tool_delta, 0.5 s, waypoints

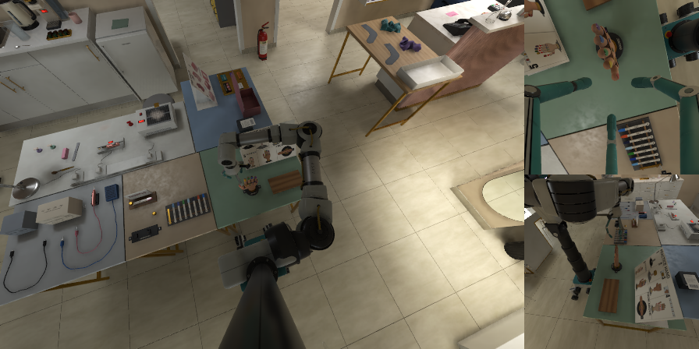R -147 951 392, 2 100 6, -50 6 -86, 68, tips 0 -40 200, 35 20 199, -35 20 199. Base. Camera 1238, 0 92 40, 100 0 0

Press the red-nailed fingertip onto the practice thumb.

done
